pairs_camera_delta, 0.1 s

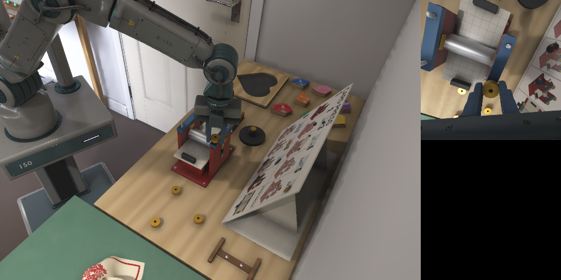R 13 -6 839, -4 70 71, 99 10 -3, 24. Base. Camera 753, 3 -70 -71

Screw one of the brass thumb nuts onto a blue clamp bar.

position x=+0 y=+0 z=-1 rotation rx=-1.7 ry=+19.8 rz=+20.3 grip=-24 | base forward=+0 left=+0 turn_left=+0.0
